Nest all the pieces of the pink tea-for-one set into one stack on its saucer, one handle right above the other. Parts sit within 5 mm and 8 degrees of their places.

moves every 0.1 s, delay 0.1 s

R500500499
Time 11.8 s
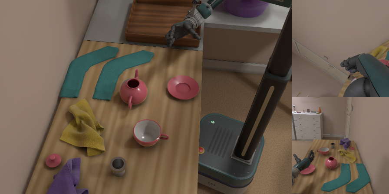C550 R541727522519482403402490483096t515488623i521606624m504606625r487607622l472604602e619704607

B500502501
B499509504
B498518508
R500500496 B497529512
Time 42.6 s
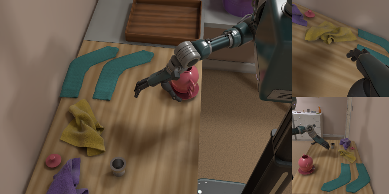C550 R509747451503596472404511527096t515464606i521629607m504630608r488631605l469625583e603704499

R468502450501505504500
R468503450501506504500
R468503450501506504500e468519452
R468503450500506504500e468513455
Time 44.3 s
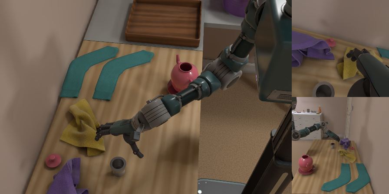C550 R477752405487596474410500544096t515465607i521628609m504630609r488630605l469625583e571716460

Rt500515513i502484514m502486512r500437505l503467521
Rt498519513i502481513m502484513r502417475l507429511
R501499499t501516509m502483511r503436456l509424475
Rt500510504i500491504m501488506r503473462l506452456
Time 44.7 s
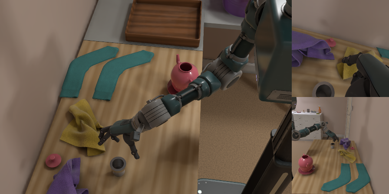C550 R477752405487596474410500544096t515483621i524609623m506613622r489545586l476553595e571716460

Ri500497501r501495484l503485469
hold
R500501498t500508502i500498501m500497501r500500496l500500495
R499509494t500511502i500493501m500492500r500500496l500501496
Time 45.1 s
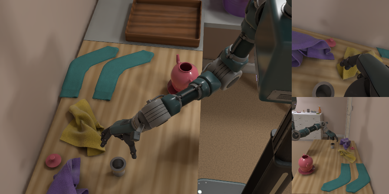C550 R477752405487596474410500544096t515489623i523605624m506606625r490540569l479538562e571716460

R497519489i500488501m500488500
R497528488t500506500i500488500m500489500
R498531490t500504500i500496500m500495500
R500529495t500504500i500497500m500496500
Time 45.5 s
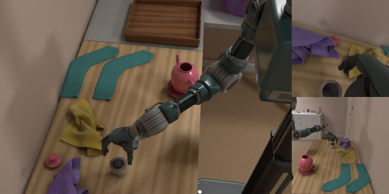C550 R476762401487596474410500544078t515500624i523592625m506593625r490540566l478539560e570716456

R501522498t500506501i500496501m500497500r500500499
R501512499t500501500i500499500m500499500r500500499
Rt500506500i500498500m500497500
Rt500498499i500501499m500499500r500500501
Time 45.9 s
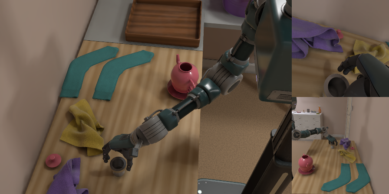C550 R476768401487596474410500544069t515506625i523590626m506590625r490540566l478539560e570716455

Rt500499500m499500500
Rm500501500
Rt500505500i500495500m500495500
Rt500504500i500494500
Ri500494501m500495500
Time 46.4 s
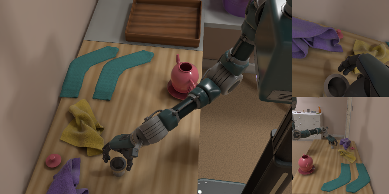C550 R476768401487596474410500544064t515507625i523586625m506586625r490540566l478539560e570716455

Rt500504500i500494500m500495500
Ri500495500m500495500
Ri500495500m500495500
Rt500504500i500495500m500495500
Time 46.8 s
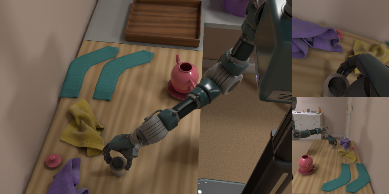C550 R476768401487596474410500544055t515510625i523580625m506580625r490540566l478539560e570716455

Rt500499500i501500500m500495500
Ri501500500m500499500
Rt500505500i500498500m500499500r500500499
Rt500512499i499495499m500497499r500500497l501500497
Rt500515498i499494499m500495498
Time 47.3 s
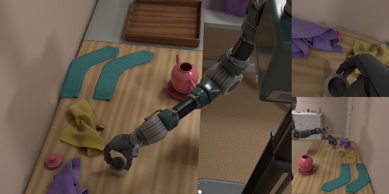C550 R476768401487596474410500544052t515511624i524579625m506579625r490540565l479539558e570716455

Rt501513499i499494499m500494498r500500497
Rt501513499i499492500m500492499r500500497l501500497
Rm500492499r500500497
Ri500492499r500500497
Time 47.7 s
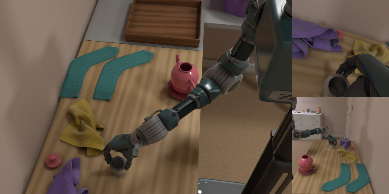C550 R476768401487596474410500544052t515511624i524578626m506578625r490540561l479539555e570716455

Rt501514499r500500497l500500498
hold
R501494500
R501488501r500501498l500501498e498500505
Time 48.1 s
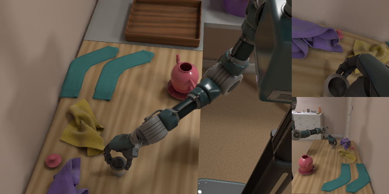C550 R476766401487596474410500544052t515511624i524577625m506578625r490540559l479539553e570716455

R504481507e501500511
R508477514500499500500e506501518
R510474526500498500500r499501499l500501499e510500527
R509473535500497500500e510498534
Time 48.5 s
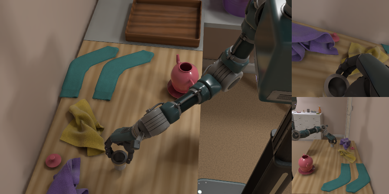C550 R478759407487596474410499543052t515511624i524577625m506578625r490541557l479541551e572716462

R503474543500497500500e506495539
R497475547500496500500r500502499l500501500e501492541
R490476550500496500500e497488542
R489478550500496500500e496486542
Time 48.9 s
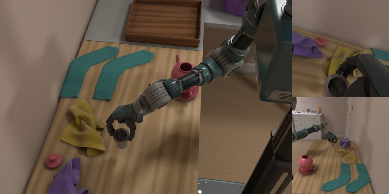C550 R478748425488596473408499538052t515511624i524577625m506578625r490543556l478542551e574713478

R493479551500496500500
R501480551500496500500
R512481550500496500500
R523483547500496500500
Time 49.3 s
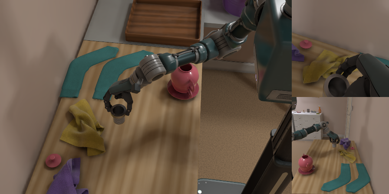C550 R477740446490596473406499533052t515511624i524577625m506578625r490543556l478542551e576707495

R532485542500497500500
R538487539500497500500e538470544
R543489535e542464543
R545489534500498500500
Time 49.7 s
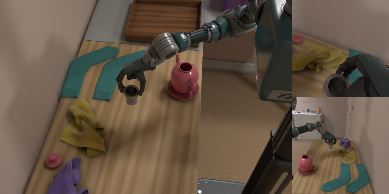C550 R494734464490596472404499529052t515511624i524577625m506578625r490543556l478542551e591695513

R546490532500498500500
R546491531500498500500
R542492526500498500500
R537493523500498500500e525439528
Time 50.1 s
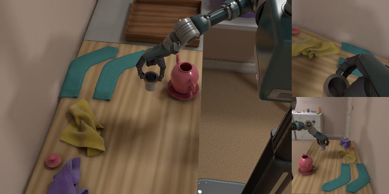C550 R509731475491595472404498526052t515511624i524577625m506578625r490543556l478542551e608675526

R533494520e516437524
R529495518500498499500e513443518
R526496515e518461507
R524497514500499500500e528477498
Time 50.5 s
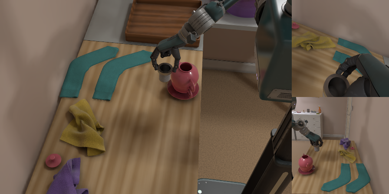C550 R521729483492595471403499524052t515511624i524577625m506578625r490543556l478542551e615654533

R526497516501499500500e538487490
R529497520501498500500e548496480
R532496524e559508467
R531497526500498500500e559517459
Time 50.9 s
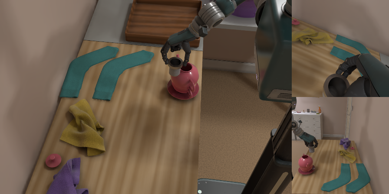C550 R532728491492596471402499522052t515511624i524577625m506578625r490543556l478542551e633653525

R528498524500498500500e549518459
R520503520500498500500e531515469
R513507515500498500500e516510481
R506508508e506506491
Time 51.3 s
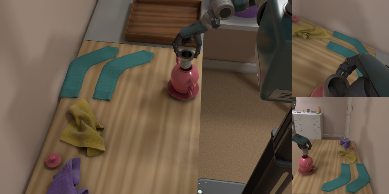C550 R541728500492595471402498520052t515511624i524577625m506578625r490543556l478542551e648659512

hold
R499501499
hold
hold
hold
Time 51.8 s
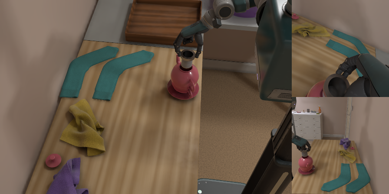C550 R542730501493595471402498519052t515511624i524577625m506578625r490543556l478542551e648660511

hold
R498500499
Rt502515498
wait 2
R499502498501500499500e499506498
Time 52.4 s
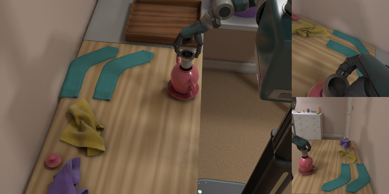C550 R541730501493595471402498519051t516511624i524578625m506578625r490543556l478542551e648660511

R499504497502500499500e500512494
R499509497502500499500e501519489
R499514497e501522486
R499519498e500524484
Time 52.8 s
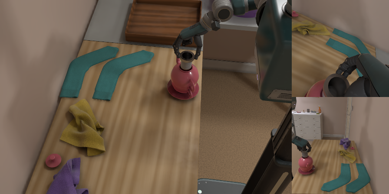C550 R541733501494596473402499519051t516511624i524578625m506578625r490543556l478542551e648667507

R500520498e499524483
R500519499e499522484
R499516499501500500500e498516489
R499513498e498509495
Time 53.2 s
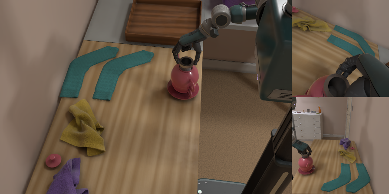C550 R541741501494596473402499519051t516511624i524578625m506578625r490543556l478542551e648676501

R500511499e498504499
R500508499e498502500
R499505499
Rt500514499m500493498
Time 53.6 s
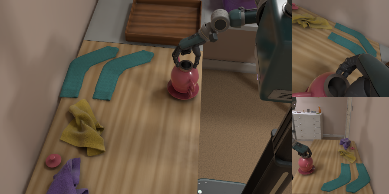C550 R541744501494596474402499519051t516511624i524578625m506578625r490543556l478542551e647678500

R500501499
hold
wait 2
Rt500507500i499497500m500497499
R499499499t501500500i500500501m500499500
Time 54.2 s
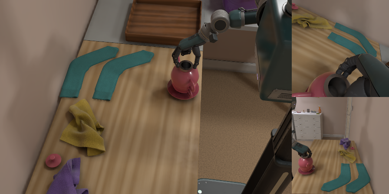C550 R541744501494596474402499519052t516510624i524577625m506577625r490543556l478542551e647678500

Rt500499500i500501500m500501500
Rt500499500i500502500m500502500
Rt500498500i500502499m500503500
R500499498t500498500i500503500m500503500
